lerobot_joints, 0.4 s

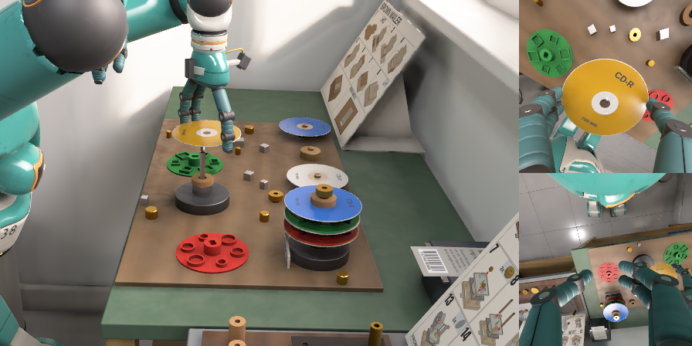R joints 145 47 -54 109 -50 108 -163, 303 -21 307, 0 0 -100, 0 100 0, 37, tips 0 -28 145, 12 27 147, -12 27 147. L joints 116 72 -59 121 -72 101 26, 423 165 147, 0 0 -100, 62 -78 0, 113, tips 0 65 146, 12 -65 147, -12 -66 147. Torso joints 353. Base. Camera 571 -882 567, -5 90 -43, 100 7 5
{"right_j1.pos": 144.6, "right_j2.pos": 47.0, "right_j3.pos": -54.1, "right_j4.pos": 109.1, "right_j5.pos": -50.1, "right_j6.pos": 108.2, "right_j7.pos": -162.9, "right_grip.pos": 29, "right_thumb_x.pos": 0.0, "right_thumb_y.pos": -27.6, "right_thumb_z.pos": 145.5, "right_index_x.pos": 11.5, "right_index_y.pos": 26.5, "right_index_z.pos": 146.7, "right_middle_x.pos": -11.5, "right_middle_y.pos": 26.5, "right_middle_z.pos": 146.7, "left_j1.pos": 115.9, "left_j2.pos": 72.4, "left_j3.pos": -59.2, "left_j4.pos": 120.7, "left_j5.pos": -72.1, "left_j6.pos": 100.7, "left_j7.pos": 26.1, "left_grip.pos": 90, "left_thumb_x.pos": 0.0, "left_thumb_y.pos": 65.5, "left_thumb_z.pos": 146.0, "left_index_x.pos": 11.5, "left_index_y.pos": -64.7, "left_index_z.pos": 147.2, "left_middle_x.pos": -11.5, "left_middle_y.pos": -65.5, "left_middle_z.pos": 147.2, "t1.pos": 353.3, "forward.pos": 0.0, "left.pos": 0.0, "turn_left.pos": 0.0}

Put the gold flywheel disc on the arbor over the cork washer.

{"right_j1.pos": 144.6, "right_j2.pos": 47.1, "right_j3.pos": -54.1, "right_j4.pos": 109.2, "right_j5.pos": -50.1, "right_j6.pos": 108.2, "right_j7.pos": -162.9, "right_grip.pos": 29, "right_thumb_x.pos": 0.0, "right_thumb_y.pos": -28.0, "right_thumb_z.pos": 146.0, "right_index_x.pos": 11.5, "right_index_y.pos": 26.4, "right_index_z.pos": 147.0, "right_middle_x.pos": -11.5, "right_middle_y.pos": 26.4, "right_middle_z.pos": 147.0, "left_j1.pos": 114.8, "left_j2.pos": 71.3, "left_j3.pos": -59.7, "left_j4.pos": 122.4, "left_j5.pos": -73.1, "left_j6.pos": 99.2, "left_j7.pos": 28.2, "left_grip.pos": 78, "left_thumb_x.pos": 0.0, "left_thumb_y.pos": 57.8, "left_thumb_z.pos": 148.0, "left_index_x.pos": 11.5, "left_index_y.pos": -57.8, "left_index_z.pos": 148.8, "left_middle_x.pos": -11.5, "left_middle_y.pos": -60.4, "left_middle_z.pos": 148.9, "t1.pos": 353.4, "forward.pos": -0.1, "left.pos": 0.1, "turn_left.pos": 0.0}
